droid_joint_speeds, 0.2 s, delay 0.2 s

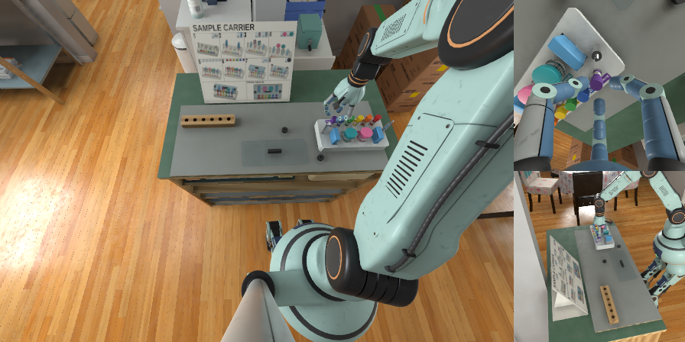R joints 14 24 101 2 47 -31, 467 -122 950, 0 0 -100, 96 26 0, 32, tips 0 -24 147, 21 12 146, -20 12 146. Torso joints 270. Base. Camera 30 207 1493, 36 -2 -93, -4 -100 0

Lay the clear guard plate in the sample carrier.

[-0.44, -0.29, 0.39, -0.10, -0.13, 0.69, 0.76, 0.000, 0.000, 0.000, 0.000, 0.000, 0.000, 0.000, 0.000, 0.000, 0.000, 0.000, 0.000, 0.00]
